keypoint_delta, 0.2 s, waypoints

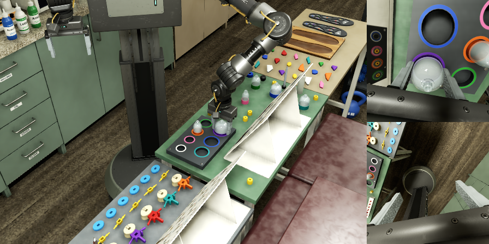R -400 693 1220, 0 100 0, -99 0 -12, 110. L 131 1092 1268, 0 100 0, -82 0 58, 57. Base. Camera 1125, -2 64 77, 100 2 0

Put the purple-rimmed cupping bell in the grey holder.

R500500500 L500501500491500505509500494 B500500500
